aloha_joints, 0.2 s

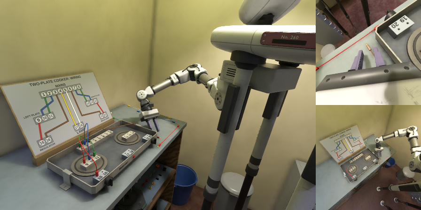R joints 22 100 -115 103 136 -83 59, 533 187 35, -69 -7 -72, -10 99 0, 30. Torso joints 674. Base. Camera -227 710 539, 77 -53 -35, -54 -84 9
[0.389, 1.751, -2.008, 1.803, 2.382, -1.442, 1.030, 0.27, 0.674, 0.000, 0.000, 0.000]

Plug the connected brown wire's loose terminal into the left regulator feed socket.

[0.365, 1.760, -2.023, 1.862, 2.311, -1.396, 1.030, 0.25, 0.674, 0.000, 0.000, 0.000]
